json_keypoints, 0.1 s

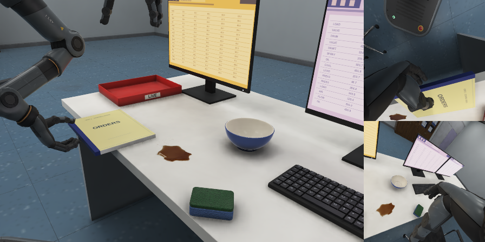R 515 55 395, 0 0 -100, 100 0 0, 96, tips 17 -13 122, 29 106 124, 6 107 125, -18 107 121. L 248 191 35, 55 81 -22, -5 29 95, 46, tips 17 -16 123, 26 -78 124, 6 -78 125, -15 -79 121. Camera 716 -587 447, -12 90 -41, 99 14 0
{"right": {"points": [515.5, 54.7, 514.9, 457.4, 54.6, 394.9, 573.4, 54.7, 394.9], "thumb": [16.8, -12.7, 121.9], "index": [29.1, 105.9, 123.5], "middle": [5.6, 107.0, 124.6], "ring": [-18.0, 106.8, 121.1]}, "left": {"points": [181.4, 94.4, 61.3, 246.0, 200.6, 66.7, 249.4, 181.4, 4.0], "thumb": [16.7, -15.7, 123.5], "index": [26.3, -77.6, 124.4], "middle": [5.6, -78.1, 124.6], "ring": [-15.4, -78.7, 121.1]}}

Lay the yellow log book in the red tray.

{"right": {"points": [515.5, 54.8, 515.0, 457.4, 54.7, 395.0, 573.4, 54.9, 394.9]}, "left": {"points": [165.4, 102.0, 41.0, 247.3, 195.2, 49.6, 241.6, 183.2, -14.5], "thumb": [16.8, -15.6, 123.5], "index": [26.2, -77.7, 124.4], "middle": [5.6, -77.8, 125.1], "ring": [-15.9, -79.2, 121.3]}}
